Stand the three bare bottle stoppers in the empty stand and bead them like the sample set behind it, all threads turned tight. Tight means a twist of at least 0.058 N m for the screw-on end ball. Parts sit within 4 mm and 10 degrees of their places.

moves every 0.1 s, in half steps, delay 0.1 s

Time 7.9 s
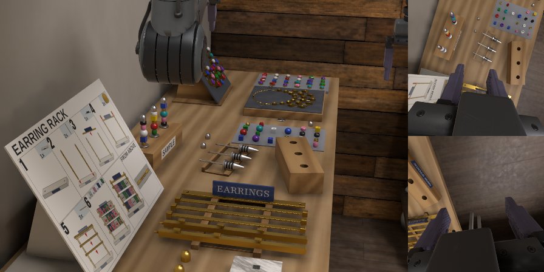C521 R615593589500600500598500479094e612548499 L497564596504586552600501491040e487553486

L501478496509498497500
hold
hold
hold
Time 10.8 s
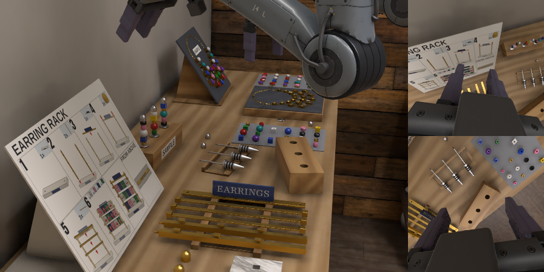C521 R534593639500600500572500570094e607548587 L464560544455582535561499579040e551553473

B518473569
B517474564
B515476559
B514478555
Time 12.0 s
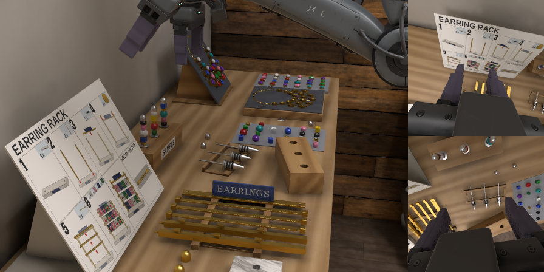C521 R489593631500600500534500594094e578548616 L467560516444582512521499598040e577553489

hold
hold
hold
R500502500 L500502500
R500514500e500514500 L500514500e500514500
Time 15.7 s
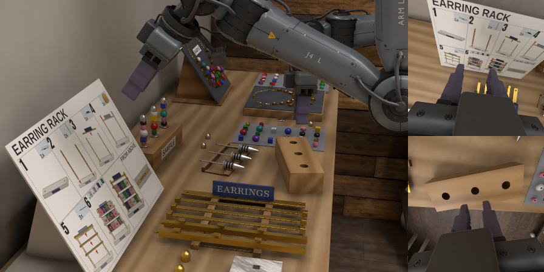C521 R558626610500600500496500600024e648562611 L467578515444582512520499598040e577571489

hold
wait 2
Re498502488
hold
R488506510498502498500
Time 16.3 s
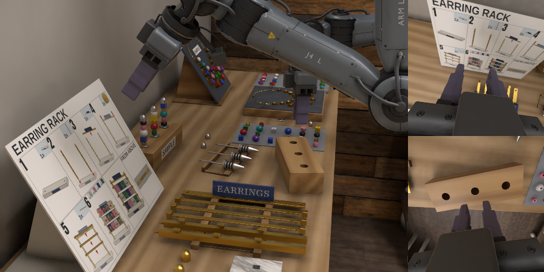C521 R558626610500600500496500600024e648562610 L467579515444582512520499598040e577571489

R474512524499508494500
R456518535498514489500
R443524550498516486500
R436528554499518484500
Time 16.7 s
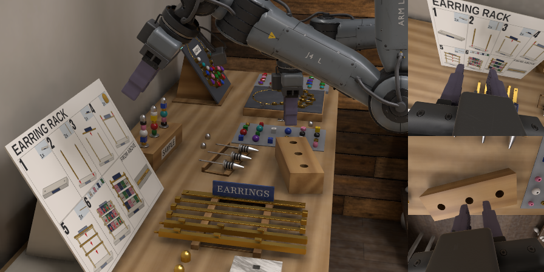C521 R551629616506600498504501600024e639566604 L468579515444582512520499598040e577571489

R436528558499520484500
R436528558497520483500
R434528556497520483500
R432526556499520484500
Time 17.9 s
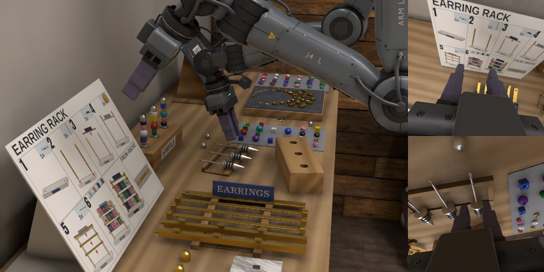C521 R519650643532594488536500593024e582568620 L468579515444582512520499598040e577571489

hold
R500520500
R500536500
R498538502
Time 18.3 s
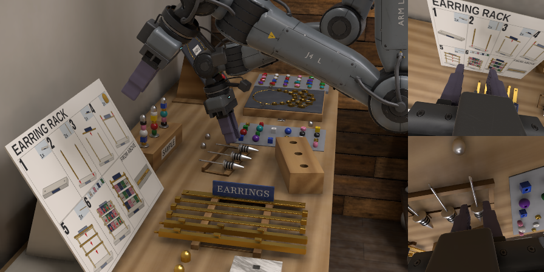C521 R519653643532594487536500593024e581568621 L467579515444582512520499598040e577571489

R498534502
R498520500
R500506500
hold
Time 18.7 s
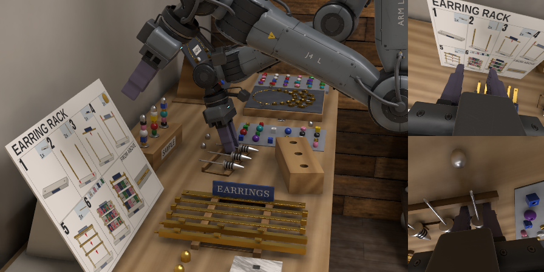C521 R519659644532594487536500593024e577566622 L467578515444582512520499598040e577571489

R500500500500500500476
R500500500
hold
hold
hold
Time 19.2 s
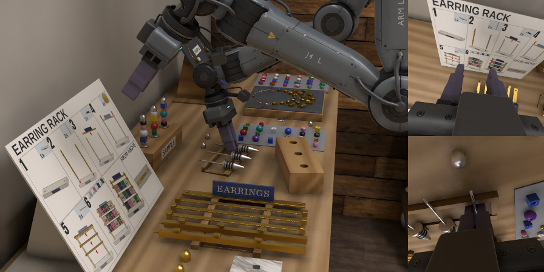C521 R519659644532594487536500593003e577566622 L467579515444582512520499598040e577571489

hold
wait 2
R500474500
R502450498502500502500
R513438494506500513500
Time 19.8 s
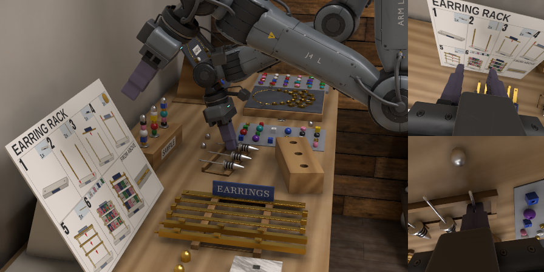C521 R519657644532594488536500593003e579567622 L467578515444582512520499598040e577571489

R524436490508500524500
R534444487510498528500
R534450487511498530500
R533454487513500533500
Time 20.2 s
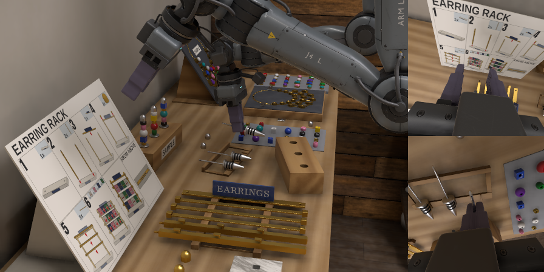C521 R524643642516598494536500593003e598572614 L467579515444582512520499598040e577571489

R533458485513500534500
R533460487513498534500
R531464487513498533500
R530470489513500533500
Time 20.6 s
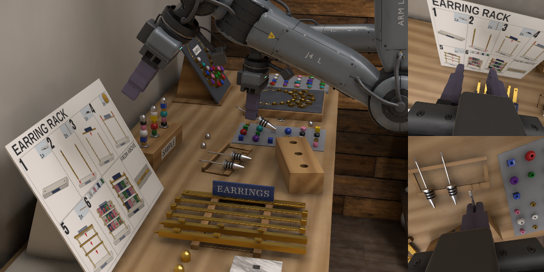C521 R531634639490599503535500594003e621571606 L467579515444582512520499598040e577571489

R528474488513500534500e600466496
R528478488513500534500e596460506
R526484490513498534500e590458505
R526488490511498534500e580456497
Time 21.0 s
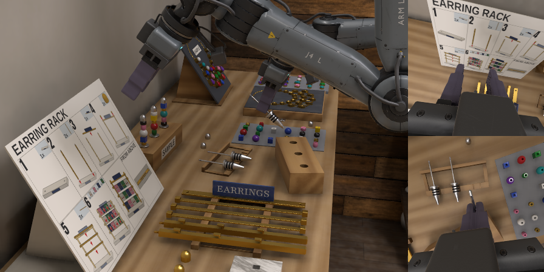C521 R538627636465593513535500594003e643564605 L467578515444582512520499598040e577571489

R526492488511500534500
R526492490513500534500
R526492490513500534500
R526492490513500534500
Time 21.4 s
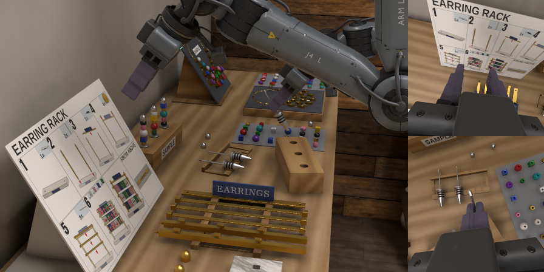C521 R543625634442579521534500594003e659554603 L467578515444582512520499598040e577571489

R526492488513500534500
R526492488513500534500
R526490490513500534500
R526490490513500534500
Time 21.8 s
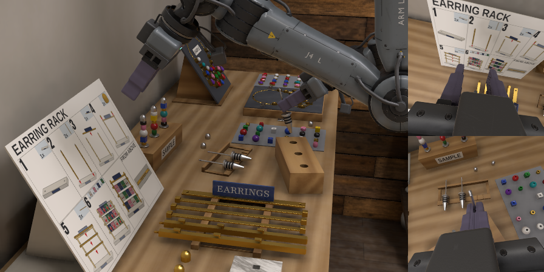C521 R549624631424559527534500594003e668546599 L467579515444582512520499598040e577571489

R524496488511500532500
R520516491508500524500
R513536494506500515500
R504544499503500509500
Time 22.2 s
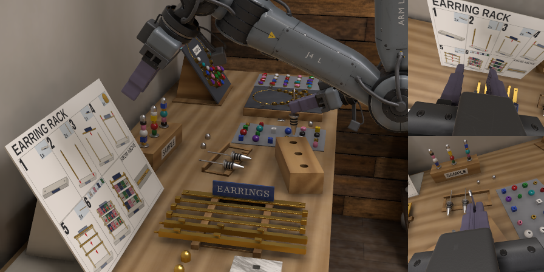C521 R555624629413538531534500594003e669544597 L468579515444582512520499598040e577571489

R500540500502500502500
R500524502
hold
R500500500
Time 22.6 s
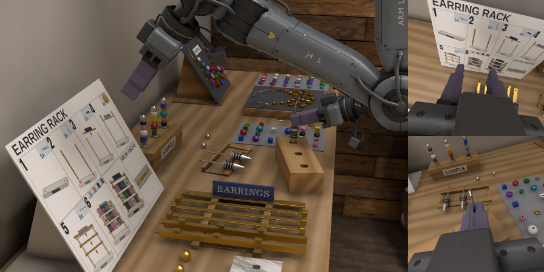C521 R556632629411534532534500594003e665548598 L467578515444582512520499598040e577571489

hold
R500502500
R500512500
R500524500
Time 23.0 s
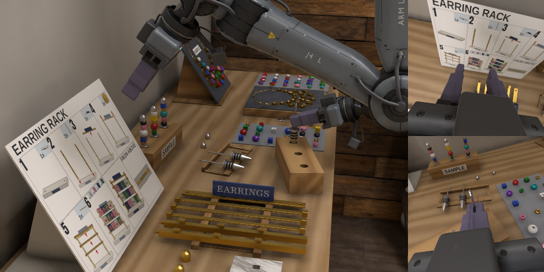C521 R556633629412534532534500594003e665548598 L467579515444582512520499598040e577571489

R500528500
R500528500
R500526500
R500524500500500500521
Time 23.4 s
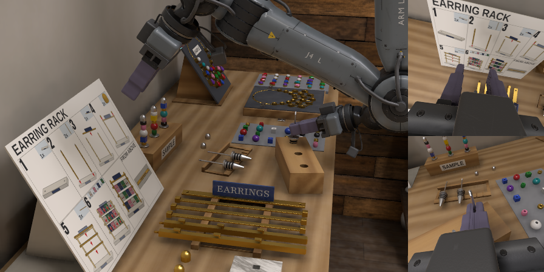C521 R555639629412534532534500594003e662551598 L467579515444582512520499598040e577571489

R500514500
hold
R502502500
hold
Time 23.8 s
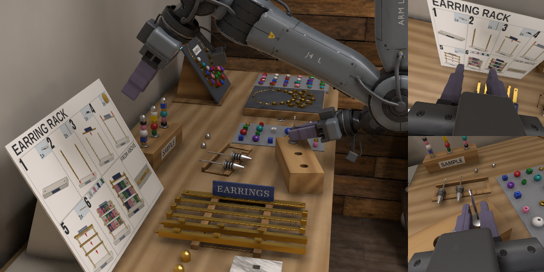C521 R555641629411534532534500594023e660553598 L467579515444582512520499598040e577571489

hold
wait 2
R500474500
R500444500
R500420500
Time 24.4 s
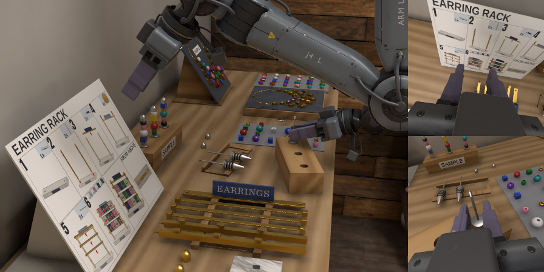C521 R555639629411534532534500594024e661552598 L467578515444582512520499598040e577571489

R496410501499500496500
R484436501495498483500
R471472501492496472500
R465494500491496468500
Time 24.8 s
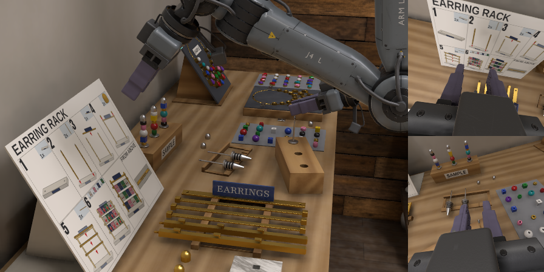C521 R554623629414540531533500594024e670543598 L468579515444582512520499598040e577571489

R465506500489498466500
R467510501488496464500
R468512499488496464500
R469512501490496464500
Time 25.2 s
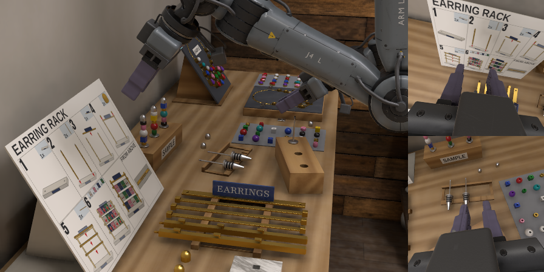C521 R547623629427564524530499595024e666547600 L467578515444582512520499598040e577571489

R470510499490496464500
R471508501490496464500
R469508501490498464500
R470512499488498464500
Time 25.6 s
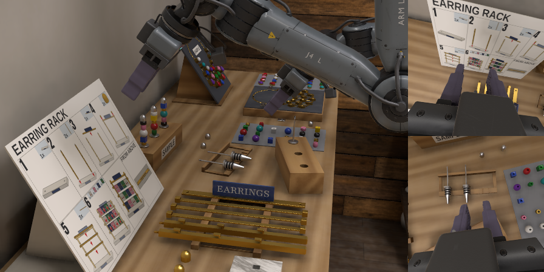C521 R540625629446583516527499596024e655557603 L467579515444582512520499598040e577571489

R470514499488498464500
R469516501490500464500
R467518501490502464500
R467522501487502466500
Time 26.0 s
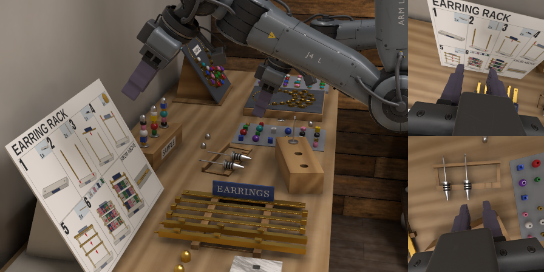C521 R533628629471595508526499597024e637567606 L467579515444582512520500598040e577571489

R465526500487504466500
R464528500490506464500
R461530502490506464500
R463532502489508466500
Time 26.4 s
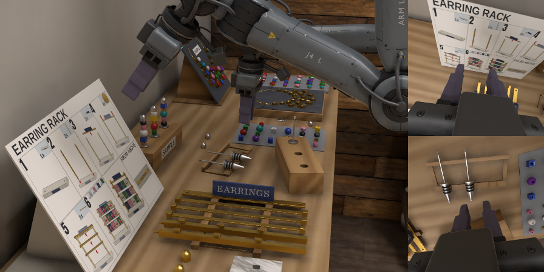C521 R525634629498600500529501596024e614572609 L467579515444582512520500598040e577571489

R464532500489508466500
R464540500489506468500
R465546502490506472500
R480548499495504481500
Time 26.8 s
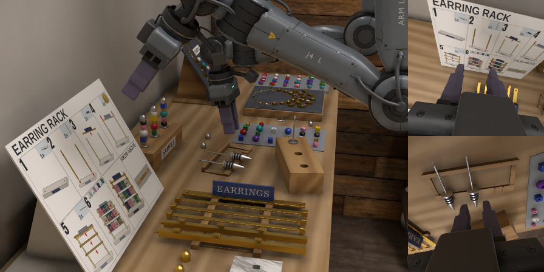C521 R516642630524597491534500594024e590571613 L467578515444582512520500598040e577571489

R494542499497502491500
R502526498
hold
R500502500
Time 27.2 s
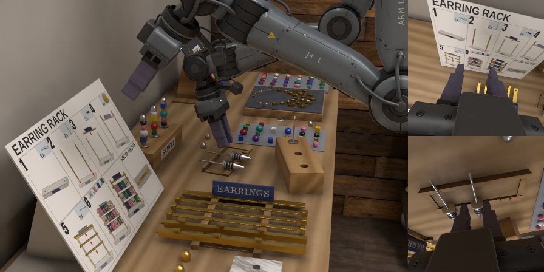C521 R514650630532594487536500593024e578567615 L468579515444582512520499598040e577571489

hold
R502504500
R500518502
R498534502
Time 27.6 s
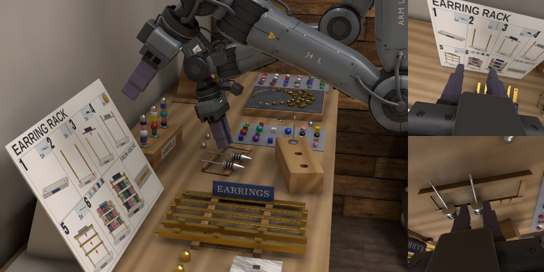C521 R514651630532594488536500593024e578567615 L467579515444582512520499598040e577571489

R498538500
R498534500
R500520500
hold
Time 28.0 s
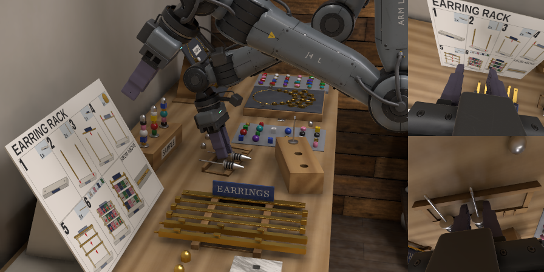C521 R513659630532594488536500593024e574565616 L467578515444582512520499598040e577571489

hold
R500500500500500500476
R500500500
hold
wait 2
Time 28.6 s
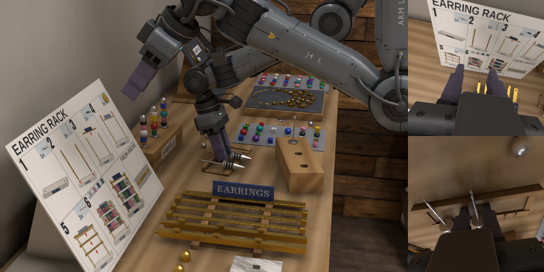C521 R513659630532594488536500593017e574565617 L467579515444582512520499598040e577571489

hold
hold
hold
R500474500
R504448499502498502500
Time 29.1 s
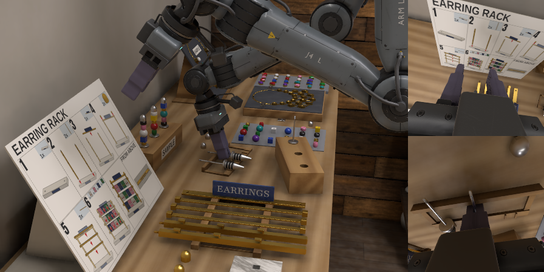C521 R513659630532594488536500593003e574565616 L467578515444582512520499598040e577571489

R515438494504494513500
R528438488506492523500
R539446486507490530500
R539454484507486532500
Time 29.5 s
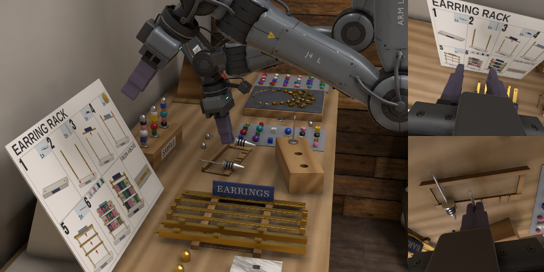C521 R516646628522597492533501594003e589571613 L467578515444582512520499598040e577571489

R537456484509486532500
R537458484509488534500
R539460484507488534500
R537464484509490534500
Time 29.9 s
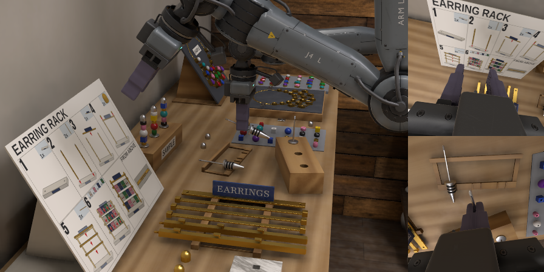C521 R525636625498600499523502597003e615572608 L467578515444582512520499598040e577571489

R535468483509492534500
R535474483507492534500
R533478483506494535500
R531482483506496537500
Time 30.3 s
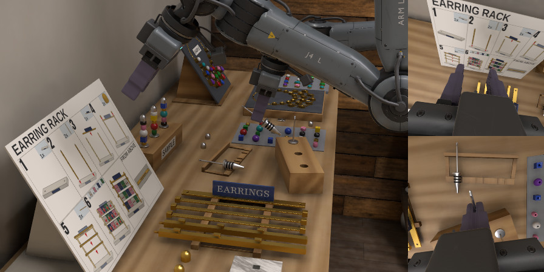C521 R533629621472596504515501599003e638566607 L467579515444582512520499598040e577571489

R531488485504496537500
R531492485504498535500
R531492485504498537500
R529492484504498537500
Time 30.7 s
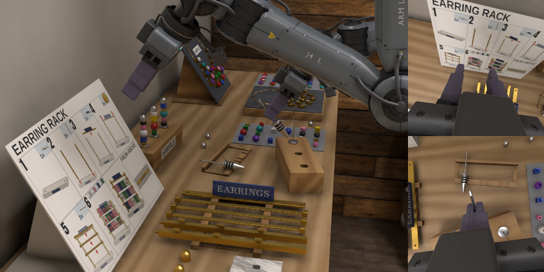C521 R540626617446584506513501599003e657556606 L467579515444582512520499598040e577571489

R531492487504498537500
R531490485504498537500
R533492485504498537500
R531490485504498537500
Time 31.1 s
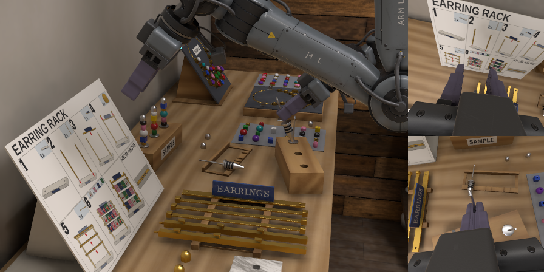C521 R547624614425565508511501599003e668546606 L467578515444582512520499598040e577571489

R531490485504498535500
R531494485504498535500
R524514488504500527500
R515536492501500518500
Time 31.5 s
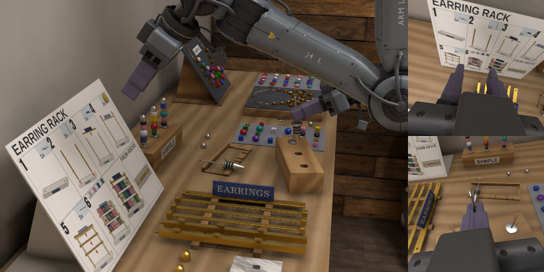C521 R554622611410542508509500600003e673541606 L467579515444582512520499598040e577571489

R505544495
R500540498
R500524500
hold
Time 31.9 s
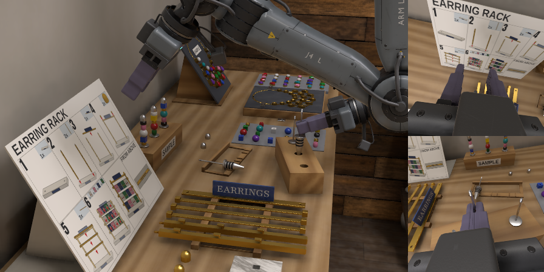C521 R556631609406534508509501600003e669545605 L467578515444582512520499598040e577571489

R500500502502500500500
hold
hold
R500514500
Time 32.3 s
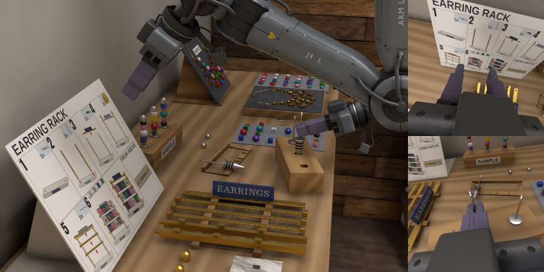C521 R556632610406534509509500600003e668546605 L467579515444582512520499598040e577571489

R502526500
R500528500
R500528500
R502528500
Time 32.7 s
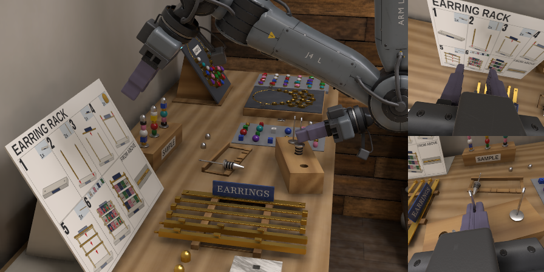C521 R556636610406534509509500600003e666548605 L467578515444582512520499598040e577571489

R500524500500500500521
R500514500
hold
R502502500
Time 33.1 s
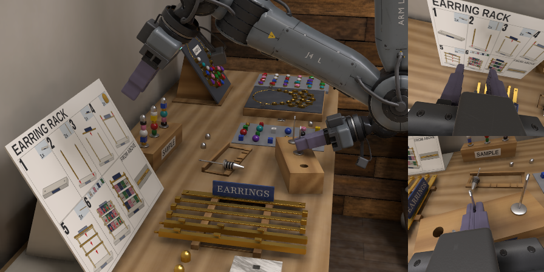C521 R556641610406533509509500600003e663551605 L467578515444582512520499598040e577571489

hold
hold
hold
hold
R500476500
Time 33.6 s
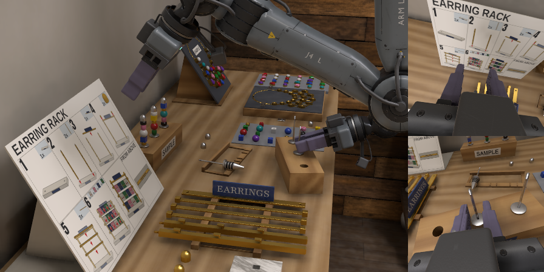C521 R556641610406534509509500600024e663551605 L467579515444582512520499598040e577571489

R500448500
R502424500
R496412499499500496500
R484434501498498486500
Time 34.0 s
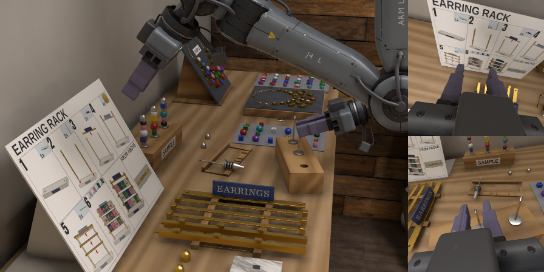C521 R556629610407535509509500600024e669545605 L467579515444582512520499598040e577571489

R471466505498498473500
R463490504499498467500
R463504504498498465500
R465510504498498465500
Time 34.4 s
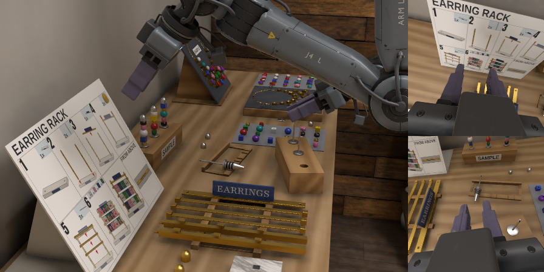C521 R550622610416553507508499600024e672542606 L467579515444582512520499598040e577571489

R465512504498498465500
R465512504498498463500
R467510505498498463500
R469508505498498463500
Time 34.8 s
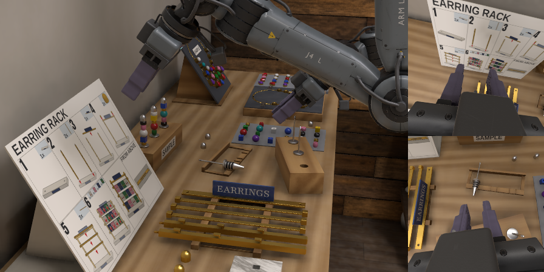C521 R542624611433574505506499600024e665550606 L467578515444582512520499598040e577571489

R467508505498498463500
R467510505498500463500
R467512505498500463500
R467514505496502465500
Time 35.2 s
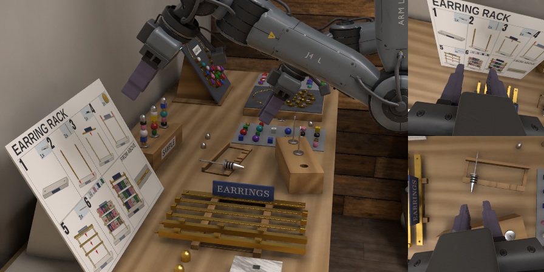C521 R535626613456590503505499600024e650560606 L467578515444582512520500598040e577571489

R465516506496506465500
R465518504494508465500
R463520506493510466500
R463524504493514466500
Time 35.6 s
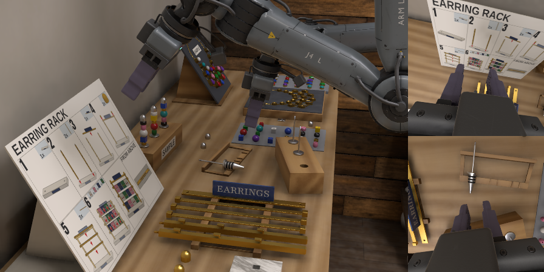C521 R527630614481598500510502600024e630569608 L467578515444582512520500598040e577571489

R463526504495514469500
R463526504495514469500
R463528504493516468500
R463526506493518470500
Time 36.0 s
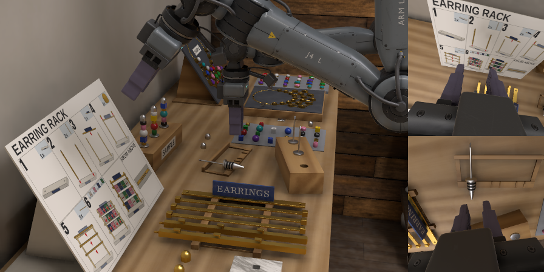C521 R518636615506600496521502598024e607572609 L467579515444582512520500598040e577571489

R463528504495516471500
R465536504495514471500
R467544503496514475500
R482544501496508485500
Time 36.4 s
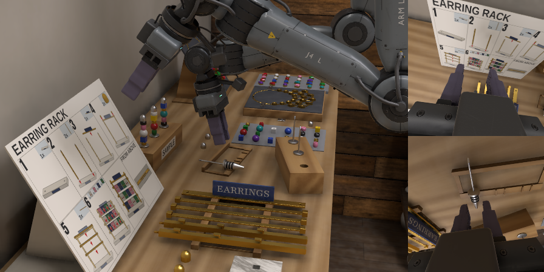C521 R510644616527596489534501594024e584569609 L467578515444582512520500598040e577571489

R496540499499504494500
R502526500
R500508500500500500500
hold
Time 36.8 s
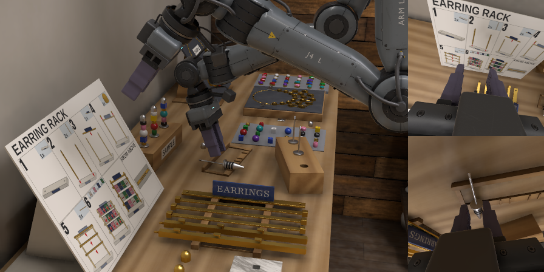C521 R508650616532594488537500593024e574566610 L467579515444582512520499598040e577571489

R500500500
R500502500
R500518500
R500534500
R498538500
